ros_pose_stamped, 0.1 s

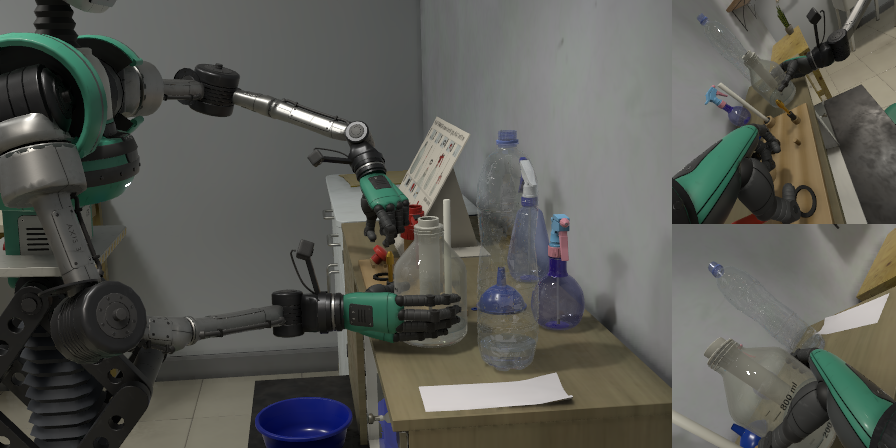R 565 -74 933, 87 50 0, 50 -87 1, 96, tips 14 -14 122, 21 110 121, 4 110 122, -12 109 121, -28 106 101. L 521 212 944, 1 -2 -100, -31 95 -2, 30, tips 16 -16 107, 16 -78 107, 6 -43 75, -10 -40 67, -21 -39 60. Base. Camera 363 -1371 1331, 5 98 -21, 100 -6 -5
right_pose: {position: {x: 0.5653, y: -0.0736, z: 0.9326}, orientation: {x: -0.683, y: -0.185, z: -0.684, w: 0.178}}
right_gripper: {position: 0.0960}
right_thumb: {thumb_x: 0.0144, thumb_y: -0.0140, thumb_z: 0.1216}
right_index: {index_x: 0.0213, index_y: 0.1097, index_z: 0.1214}
right_middle: {middle_x: 0.0036, middle_y: 0.1095, middle_z: 0.1224}
right_ring: {ring_x: -0.0124, ring_y: 0.1088, ring_z: 0.1205}
right_little: {little_x: -0.0277, little_y: 0.1055, little_z: 0.1013}
left_pose: {position: {x: 0.5208, y: 0.2119, z: 0.9442}, orientation: {x: -0.158, y: 0.987, z: -0.011, w: 0.006}}
left_gripper: {position: 0.0295}
left_thumb: {thumb_x: 0.0156, thumb_y: -0.0161, thumb_z: 0.1069}
left_index: {index_x: 0.0159, index_y: -0.0782, index_z: 0.1074}
left_middle: {middle_x: 0.0058, middle_y: -0.0432, middle_z: 0.0746}
left_ring: {ring_x: -0.0095, ring_y: -0.0399, ring_z: 0.0665}
left_little: {little_x: -0.0213, little_y: -0.0391, little_z: 0.0600}
base: {forward: 0.0000, left: 0.0000, turn_left: 0.000}

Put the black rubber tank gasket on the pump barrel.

right_pose: {position: {x: 0.5654, y: -0.0737, z: 0.9326}, orientation: {x: -0.683, y: -0.184, z: -0.684, w: 0.179}}
right_gripper: {position: 0.0936}
right_thumb: {thumb_x: 0.0132, thumb_y: -0.0047, thumb_z: 0.1237}
right_index: {index_x: 0.0204, index_y: 0.1009, index_z: 0.1241}
right_middle: {middle_x: 0.0033, middle_y: 0.1077, middle_z: 0.1227}
right_ring: {ring_x: -0.0115, ring_y: 0.1059, ring_z: 0.1217}
right_little: {little_x: -0.0273, little_y: 0.1041, little_z: 0.1022}
left_pose: {position: {x: 0.5298, y: 0.2411, z: 0.9168}, orientation: {x: -0.136, y: 0.991, z: -0.006, w: 0.002}}
left_gripper: {position: 0.0294}
left_thumb: {thumb_x: 0.0155, thumb_y: -0.0161, thumb_z: 0.1068}
left_index: {index_x: 0.0159, index_y: -0.0782, index_z: 0.1073}
left_middle: {middle_x: 0.0058, middle_y: -0.0432, middle_z: 0.0747}
left_ring: {ring_x: -0.0096, ring_y: -0.0399, ring_z: 0.0666}
left_little: {little_x: -0.0210, little_y: -0.0384, little_z: 0.0595}
